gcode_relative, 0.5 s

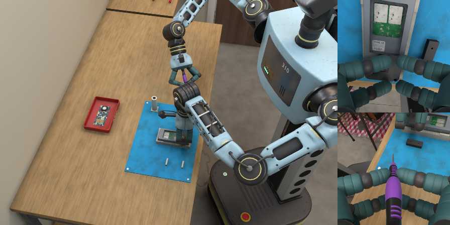R 350 -188 80, 1 75 -66, 98 -13 -13, 3, tips 18 -10 107, 19 9 108, -19 5 109, -19 -4 109. L 413 -34 22, 0 0 -100, -38 -93 0, 4, tips 19 10 109, 19 -10 109, -19 -10 109, -19 10 109. Base. Camera 707 680 1135, -19 -59 -79, -95 31 0

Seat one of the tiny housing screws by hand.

T1 G91 G1 X0.0 Y0.0 Z0.0 A0.0 B0.0 C0.0 S0.0
T1 M100 (index) 0.0 0.0 -1.0
T2 G91 G1 X0.0 Y0.5 Z-2.4 A0.0 B0.0 C0.0 S3.9
